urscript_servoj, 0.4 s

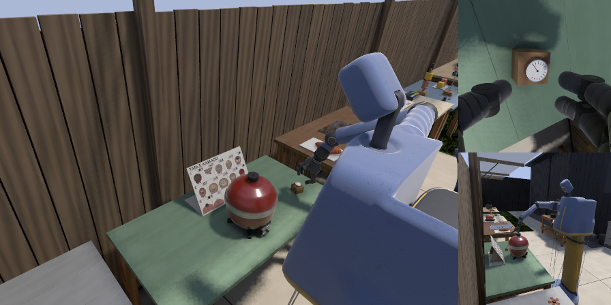R joints 95 86 -129 107 -37 -21 119, 611 -687 139, 38 -9 -92, 88 -26 39, 50, tips 0 -37 177, 15 35 178, -15 35 178. Torso joints 856. Base. Camera -162 720 1211, 62 -59 -51, -68 -74 3
servoj([1.6620, 1.4988, -2.2465, 1.8698, -0.6428, -0.3643, 2.0835])
rq_move(172)
set_thumb([0.000, -0.037, 0.177])
set_index([0.015, 0.035, 0.178])
set_middle([-0.015, 0.035, 0.178])
set_torso([0.856])
set_base([0.000, 0.000, 0.0000])

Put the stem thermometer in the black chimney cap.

servoj([1.5734, 1.3442, -2.1496, 1.6870, -0.8452, -0.1662, 2.1762])
rq_move(183)
set_thumb([0.000, -0.035, 0.177])
set_index([0.015, 0.033, 0.179])
set_middle([-0.015, 0.033, 0.178])
set_base([0.000, 0.000, -0.0002])
